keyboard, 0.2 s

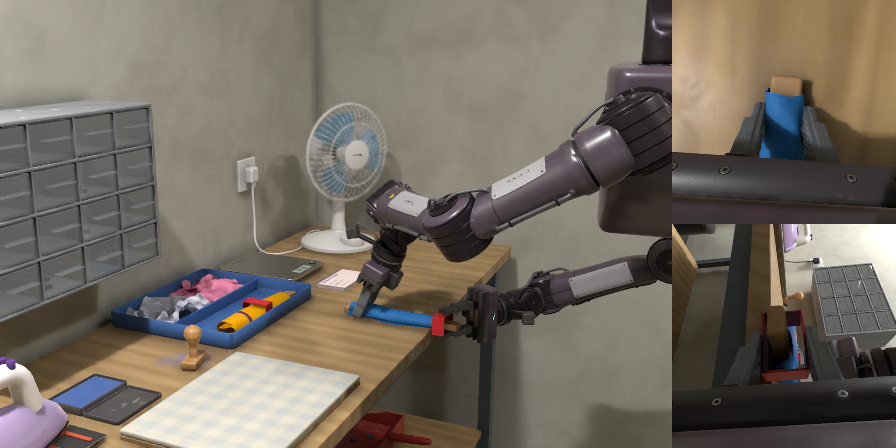R 217 573 1480, -86 0 -50, 0 -100 0, 38. L 52 568 1554, -37 91 18, 44 0 90, 33. Base. Camera 1405, 0 24 97, 100 1 0

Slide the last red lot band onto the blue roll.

R> x3 L> d4 r1 s2 x2
